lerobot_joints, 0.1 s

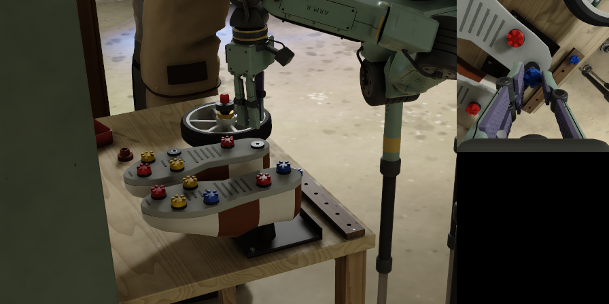R joints -75 116 64 104 57 105 -160, 619 98 191, 0 0 -100, -87 -50 0, 23. Torso joints 590. Base. Camera 1219 1278 756, -38 -82 -44, -90 44 -5
{"j1.pos": -74.9, "j2.pos": 116.4, "j3.pos": 64.3, "j4.pos": 104.5, "j5.pos": 56.9, "j6.pos": 105.4, "j7.pos": -160.4, "grip.pos": 19, "t1.pos": 590.4, "forward.pos": 0.0, "left.pos": 0.0, "turn_left.pos": 0.0}

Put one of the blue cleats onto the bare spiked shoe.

{"j1.pos": -74.9, "j2.pos": 116.4, "j3.pos": 64.3, "j4.pos": 104.6, "j5.pos": 56.9, "j6.pos": 105.3, "j7.pos": -160.4, "grip.pos": 15, "t1.pos": 590.4, "forward.pos": 0.0, "left.pos": 0.0, "turn_left.pos": 0.0}
